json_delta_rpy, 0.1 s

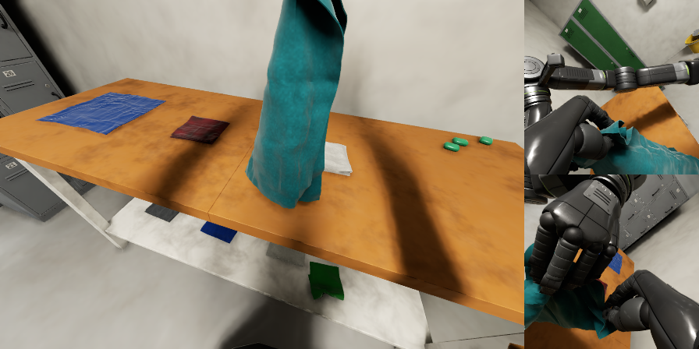R 552 -147 1255, 14 6 -99, 47 87 12, 0, tips 16 41 125, 19 55 126, 4 50 126, -13 47 122, -27 49 110. L 447 -102 1252, 2 -32 -95, 31 90 -30, 0, tips 8 -47 121, 20 -53 126, 3 -59 127, -13 -48 121, -27 -50 109. Head -10 30. Camera 204 -17 1213, 71 -15 -69, -16 -99 4

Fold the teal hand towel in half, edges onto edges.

{"right": {"position": {"x": -1.2, "y": -0.8, "z": -1.0}, "rotation": {"roll": -0.5, "pitch": 0.1, "yaw": -1.0}}, "left": {"position": {"x": 2.0, "y": 1.4, "z": -7.1}, "rotation": {"roll": 2.0, "pitch": -0.3, "yaw": -1.5}}}
